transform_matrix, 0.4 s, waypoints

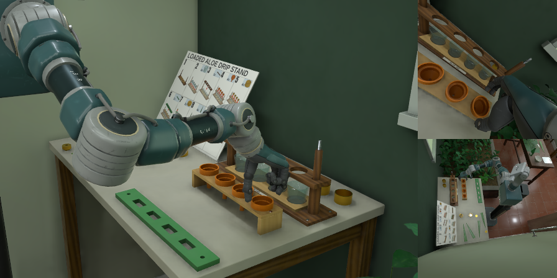R 492 -334 86, -1 0 -100, 99 11 -1, 67, tips 15 5 125, 23 87 126, 6 87 125, -10 40 66, -22 39 60. Base. Camera -91 -1174 595, 43 83 -35, 89 -46 1
matrix: -0.109 0.994 -0.009 0.492 0.994 0.109 -0.005 -0.334 -0.004 -0.009 -1.000 0.086; gripper: 0.067; thumb: 0.015 0.005 0.125; index: 0.023 0.087 0.126; middle: 0.006 0.087 0.125; ring: -0.010 0.040 0.066; little: -0.022 0.039 0.060
base: 0.000 0.000 0.000

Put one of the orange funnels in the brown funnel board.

matrix: -0.108 0.994 -0.008 0.492 0.994 0.108 -0.005 -0.335 -0.004 -0.009 -1.000 0.065; gripper: 0.056; thumb: 0.015 0.010 0.125; index: 0.023 0.081 0.126; middle: 0.006 0.079 0.125; little: -0.021 0.039 0.060
